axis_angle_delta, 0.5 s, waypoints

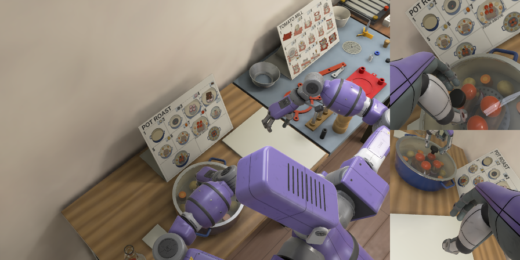R 391 -388 932, 0 0 -100, 67 74 0, 44, tips 15 17 125, 23 76 126, 6 76 125, -10 40 66. L 469 -58 874, 0 0 -100, -99 12 0, 44, tips 14 -17 124, 24 -76 125, 6 -76 125, -10 -41 66. Base. Camera 86 533 2196, 35 -47 -81, -81 -59 -1

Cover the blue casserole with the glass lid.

right position: 0.0 0.0 0.0; rotation: -0.01 0.74 0.67 0.4; gripper: 4.4; thumb: 0.0 0.0 0.0; ring: 0.0 0.0 -0.1
left position: -0.7 4.4 8.0; rotation: -0.56 -0.41 0.72 0.4; gripper: 4.4; thumb: 0.0 0.1 0.0; index: 0.0 0.0 0.0; middle: 0.0 0.0 0.0; ring: 0.0 0.0 -0.1
base: -0.1 0.0 0.0
